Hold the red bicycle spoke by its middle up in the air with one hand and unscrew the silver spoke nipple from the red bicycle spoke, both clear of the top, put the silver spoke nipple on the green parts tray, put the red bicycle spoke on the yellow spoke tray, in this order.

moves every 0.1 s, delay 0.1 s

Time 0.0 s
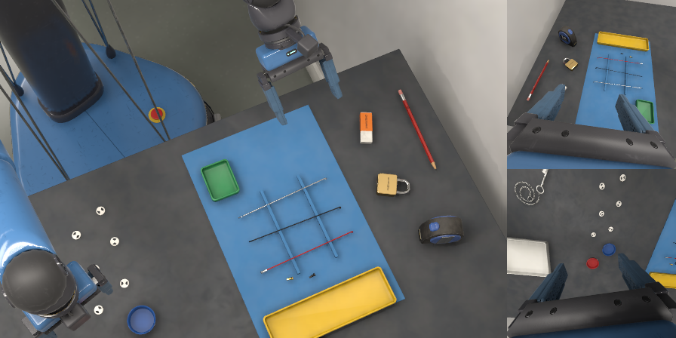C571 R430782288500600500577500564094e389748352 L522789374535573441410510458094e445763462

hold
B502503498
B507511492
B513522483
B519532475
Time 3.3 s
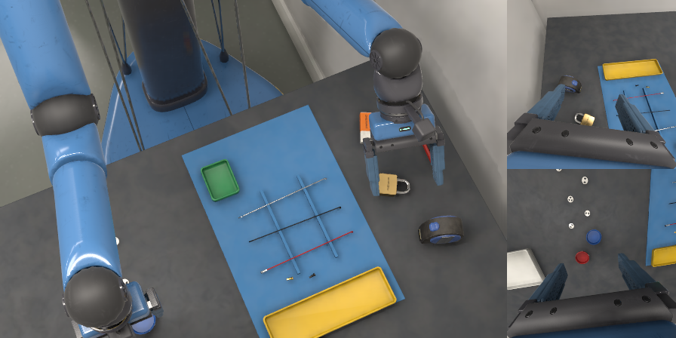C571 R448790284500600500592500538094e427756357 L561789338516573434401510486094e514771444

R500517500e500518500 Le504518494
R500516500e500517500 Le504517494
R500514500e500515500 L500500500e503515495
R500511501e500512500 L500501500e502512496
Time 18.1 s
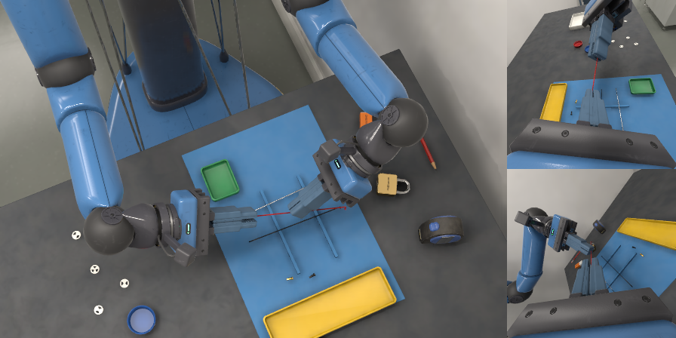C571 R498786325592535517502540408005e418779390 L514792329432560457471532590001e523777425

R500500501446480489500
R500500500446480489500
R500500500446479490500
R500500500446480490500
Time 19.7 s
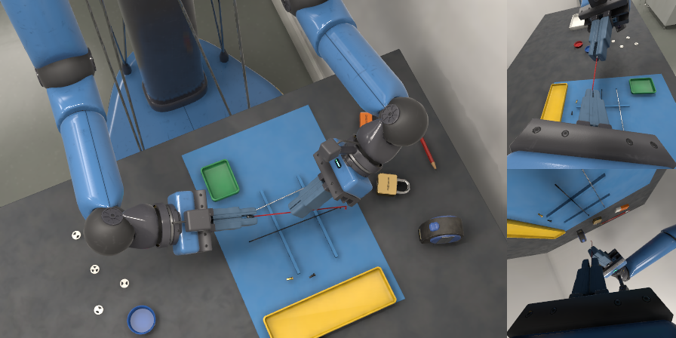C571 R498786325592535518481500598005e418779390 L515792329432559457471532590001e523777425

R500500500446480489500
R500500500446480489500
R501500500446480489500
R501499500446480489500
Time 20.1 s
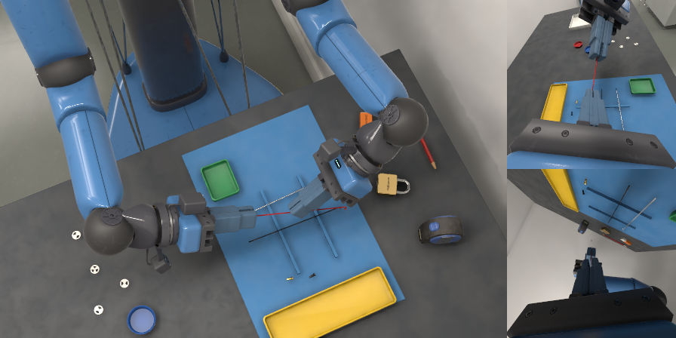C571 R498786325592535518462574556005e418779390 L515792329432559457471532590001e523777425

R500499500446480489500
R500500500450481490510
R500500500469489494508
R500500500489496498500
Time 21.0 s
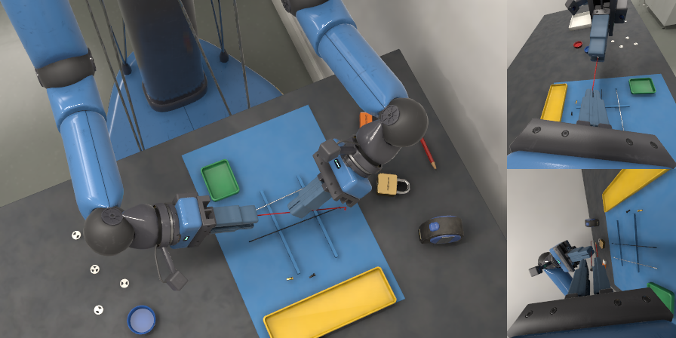C571 R498786325592535518467594490013e418779390 L514792329432559457471532590001e523777425

R500499500553520510500
R500499500554520510500
R500500500554520511500
R500500500554520511500
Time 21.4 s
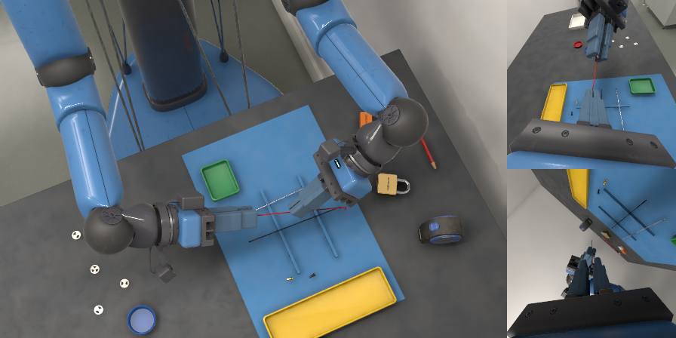C571 R498786325592534517464562569013e418779390 L514792329432559457471532590001e523777425

R500500500554520511500
R500500501554520511500
R500499501554520510500
R500499500554520510500
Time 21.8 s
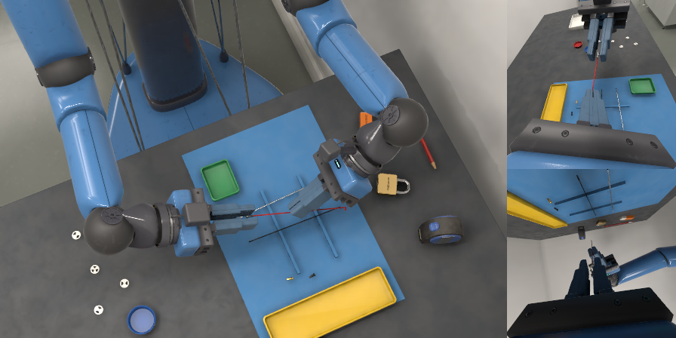C571 R498786325592534517488484598013e418779390 L514792329432559457471532590001e523777425

R500500500554520511500
R500500500554520511500
R500500501554520510500
R500500501554520510500
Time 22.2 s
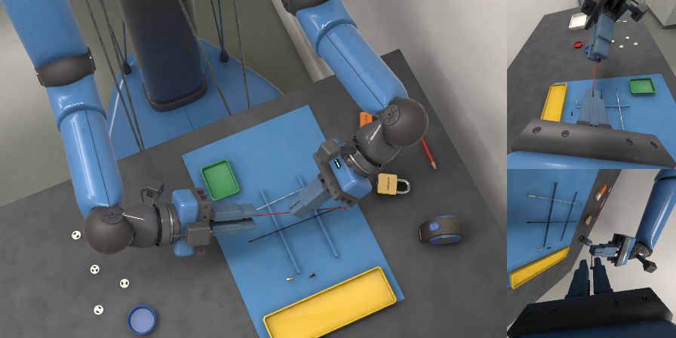C571 R498786325592534517521418553013e418779390 L514792329432559457471532590001e523777425

R500500500554520510500
R500499500554520511500
R500499500554520511500
R500500500554520510500
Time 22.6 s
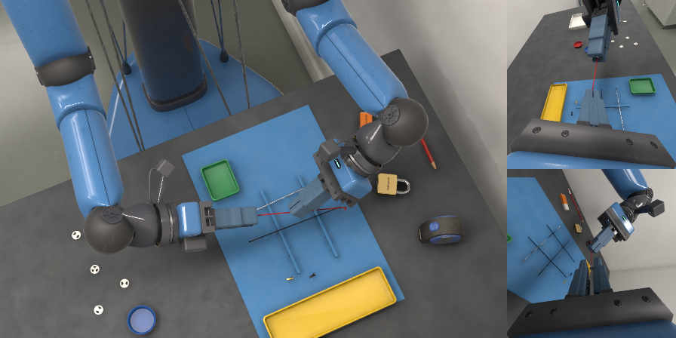C571 R498786325592534517538413468013e418779390 L514792329432559457471532590001e523777425

R500500500554520510500
R499500501554520510500
R500499501554520510500
R500499500554520510500
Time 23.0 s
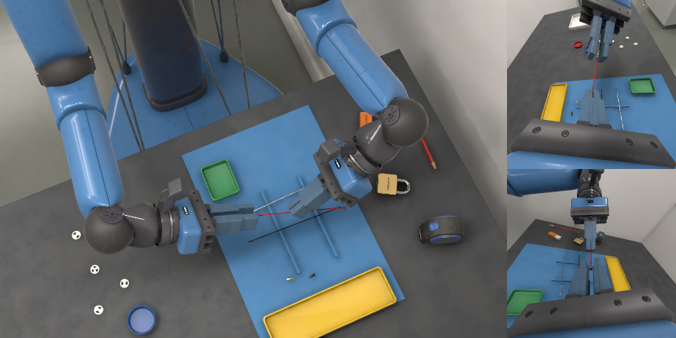C571 R498786326593534517527474407013e418779390 L514792329432559457471532590001e523777425

R500500500554520510500
R500500500554520510500
R500500500554520510500
R500500501551519510487
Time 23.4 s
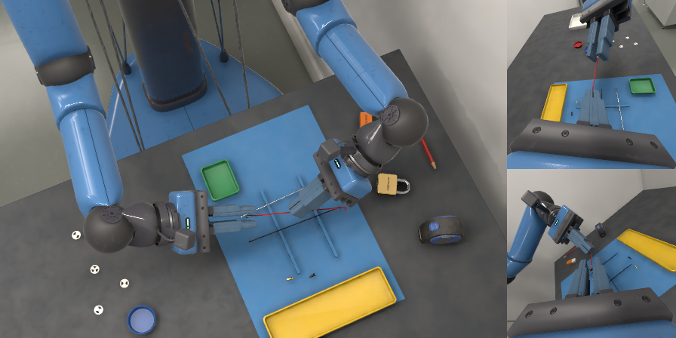C571 R498786325593533517495554416013e418779391 L514792329432559457471532590001e523777425

R500500501532511506500
R500499500511504502500
hold
hold
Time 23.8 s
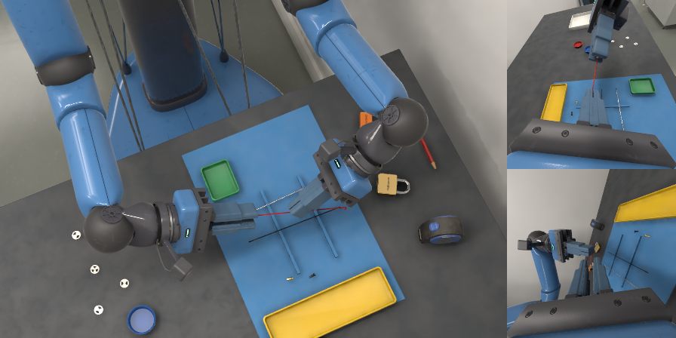C571 R498786326593534516480581445013e418779391 L514792329432559457471532590001e523777425

hold
hold
hold
R500500500496498499500
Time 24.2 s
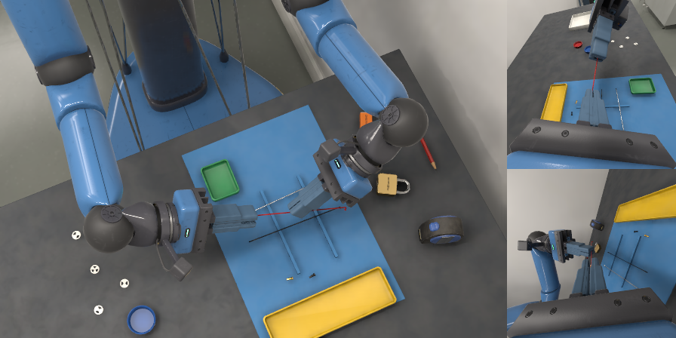C571 R498786326593534516481581444005e418779391 L514792329432559457472532590001e523777425

R500500500477491496500
R500500500456484492500
R500500501448481490500
R500500501446481490500
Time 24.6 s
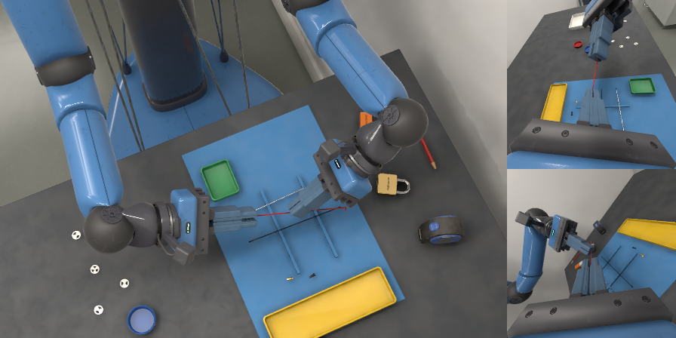C571 R498786326593534517502540408005e418779390 L514792329432559457471532590001e523777425

R500500500446481490500
R500500500446480490500
R500500500446480490500
R500500500446480490500
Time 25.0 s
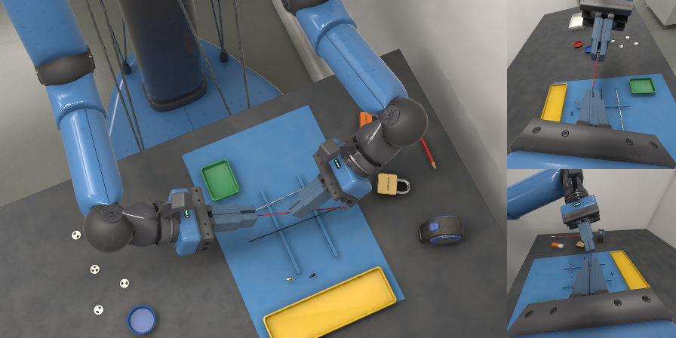C571 R498786326593534517531458414005e418779391 L514792329432559457471532590001e523777425

R500500500446480490500
R500500500446480490500
R500500500446480489500
R500499500445481489500
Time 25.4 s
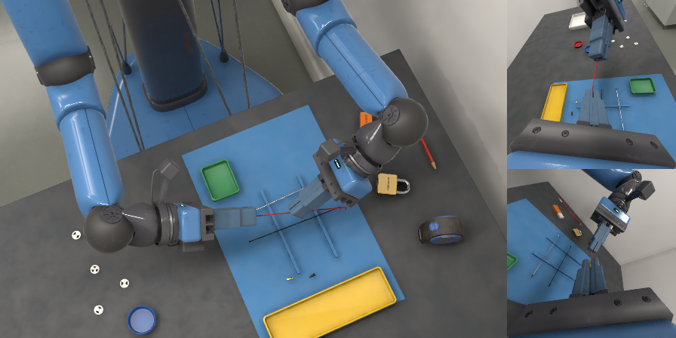C571 R498786326593533517536408485005e418779390 L514792329432559457471532590001e523777425

R500499500445481490500
R500500500446480490500
R500500500446480490500
R500500500446481490500
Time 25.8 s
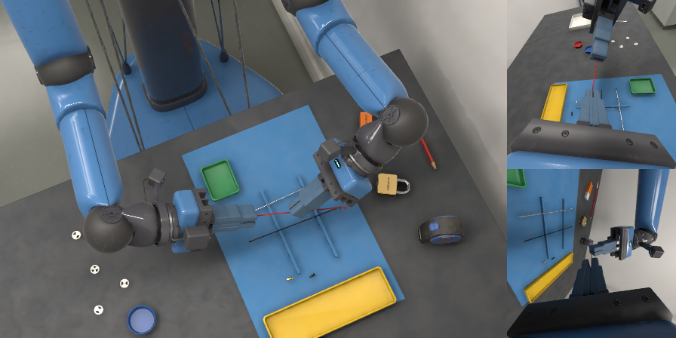C571 R498786326593534517514427567005e418779391 L514792329432559457471532590001e523777425

R500499500446481490500
R500499500446480490500
R500499500445480489500
R500499500445480489500
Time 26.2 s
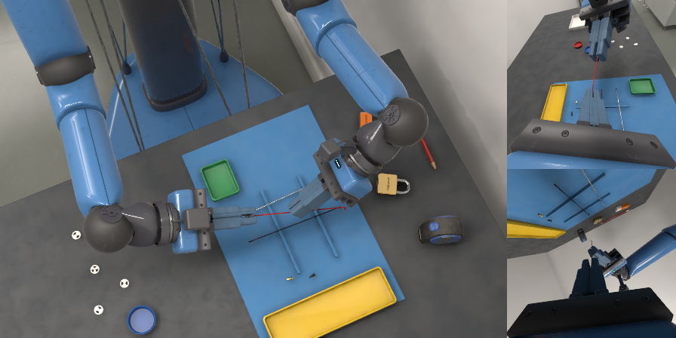C571 R498786326593534517482501598005e418779391 L514792329432559457471532590001e523777425

R500500500446481490500
R500500500446481490500
R500499500446480490500
R500499501446480490500
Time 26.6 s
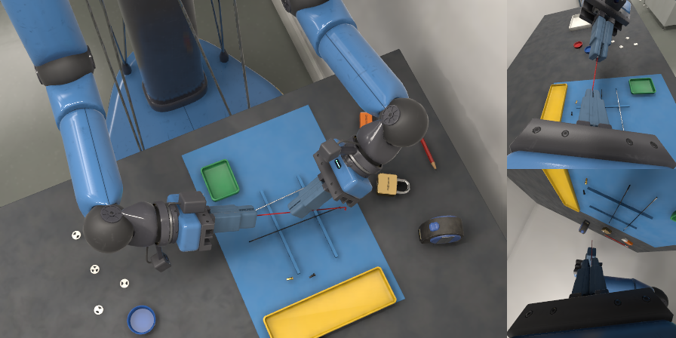C571 R498786326593534517463574556005e418779391 L514792329432559457471532590001e523777425

R500500501446480489500
R500500500450481490510
R500500500469489494508
R500500500489497498500
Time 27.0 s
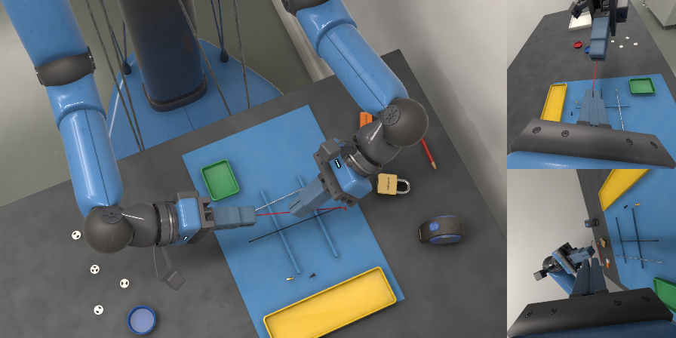C571 R498786325593534517468594487005e418779391 L514792329432559457471532590001e523777425

hold
hold
hold
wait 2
R500499500523508504500
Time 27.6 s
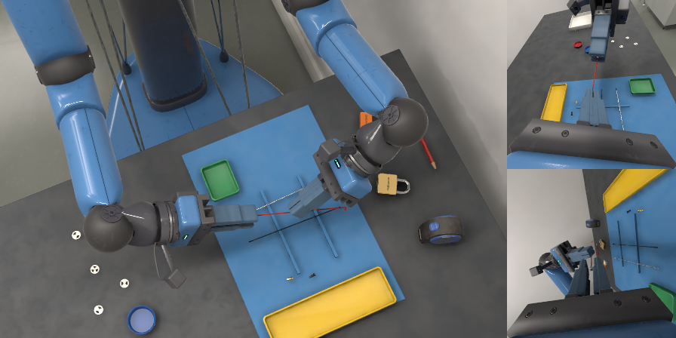C571 R498786326593534516468594486013e418779391 L514792329432559457472532590001e523777425

R500499500546516509500
R500500500554519510500
R500500500554520510500
R500500500554520511500
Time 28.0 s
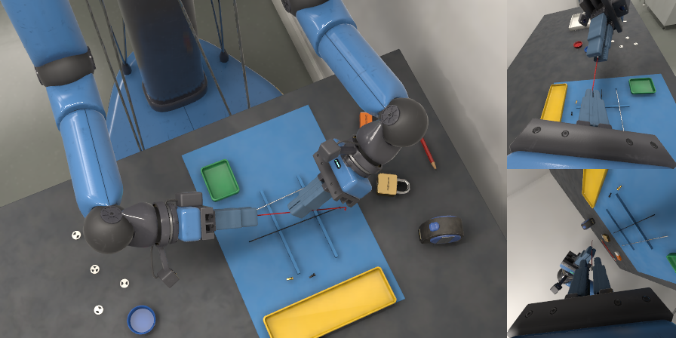C571 R498786325593533517463577552013e418779391 L514792329432559457471532590001e523777425

R500499501554520511500
R500499501554520510500
R500500500554520510500
R499500500554519510500
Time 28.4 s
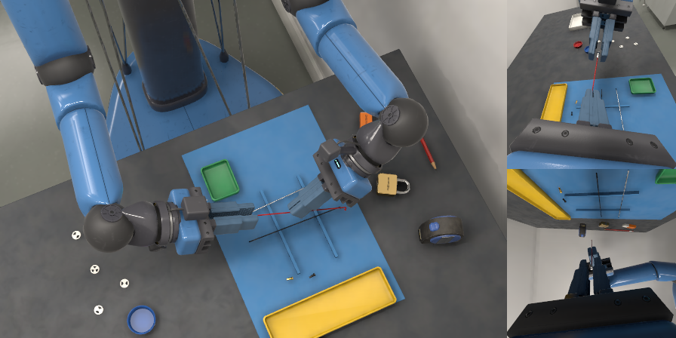C571 R498786326593534516481505598013e418779391 L514792329432559457471532590001e523777425

R499500500554519510500
R500500500555520510500
R500499500555520510500
R500499500554520511500
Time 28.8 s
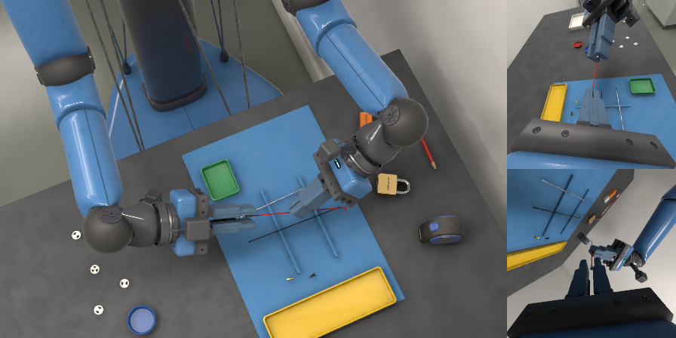C571 R498786325593534517513430570013e418779391 L514792329432559457471532590001e523777425

R500500500554520511500
R500500500554520510500
R500500500554520510500
R500499500554519510500
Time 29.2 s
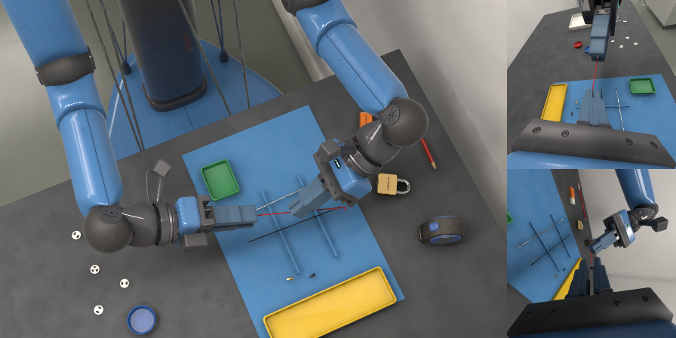C571 R498786325593534517536407489013e418779390 L514792329432559457471532590001e523777425

R500499501554520510500
R500500500554520510500
R500500500554520510500
R499499500554520511500
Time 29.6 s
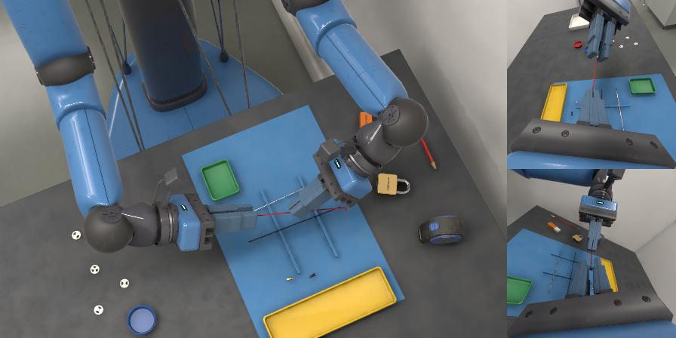C571 R498786325593534517532454417013e418779390 L514792329432559457471532590001e523777425

R499500500554520511500
R500500500554520510500
R500499500554520510500
R500499500554520510500
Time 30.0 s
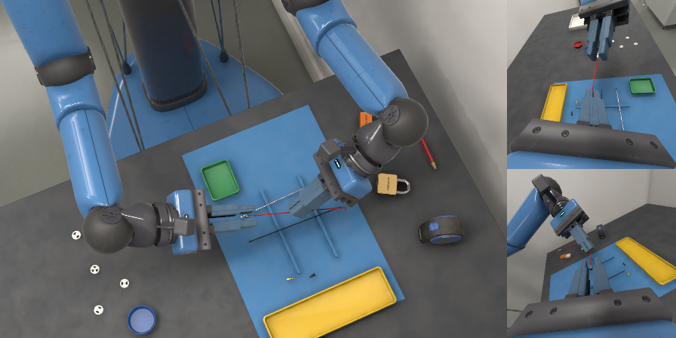C571 R497786325592534517504536407013e418779390 L514792329432559457471532590001e523777425

R500500500551519510487
R500500501531511506500
R500500501510504502500
R500500500
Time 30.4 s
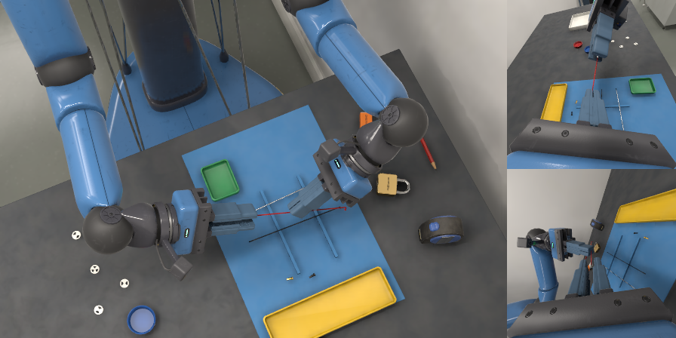C571 R497785325593534517481580444013e418779390 L514792329432559457471532590001e523777425

R500499500500500500500
R500499500
hold
hold
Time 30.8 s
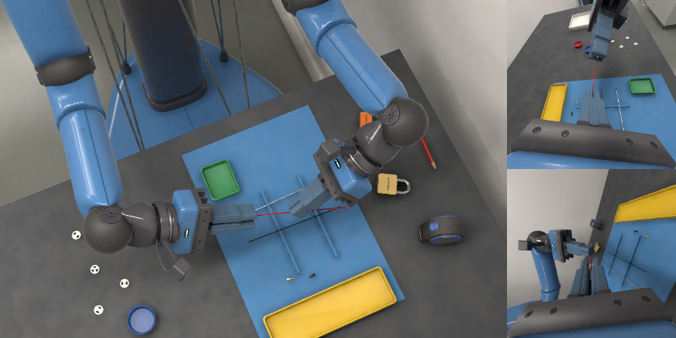C571 R498785325593534517481581444005e418779390 L514792329432559457471532590001e523777425

R500500500496498499500
R500500500477491496500
R500500500457484492500
R500500500448481490500
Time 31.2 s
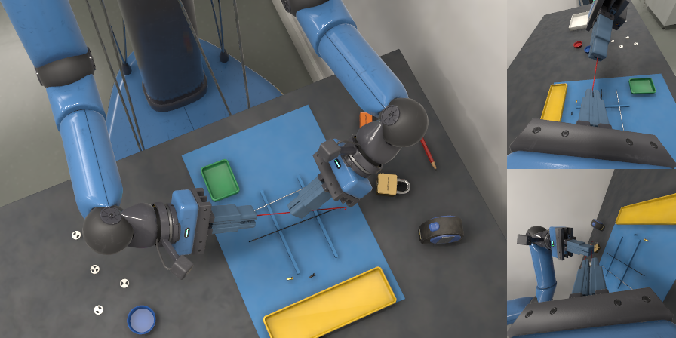C571 R498785325592534517490565425005e418779390 L514792329432559457471532590001e523777425

R500500500446480489500
R500500500446480489500
R500500500446480489500
R500500500446481490500
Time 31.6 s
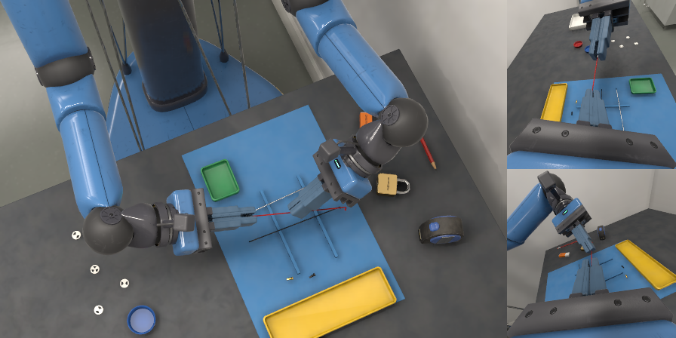C571 R498785325592534518523488403005e418779390 L514792329432559457471532590001e523777425

R500500500446481490500
R500500500446480489500
R500500500446480489500
R500500500446480490500
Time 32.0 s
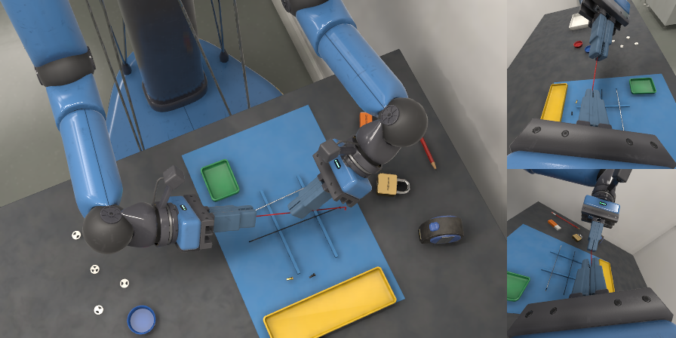C571 R497785326593534517538420454005e418779390 L514792329432559457471532590001e523777425

R500500500446480490500
R500499500445480489500
R500499500446480489500
R500499500446481490500
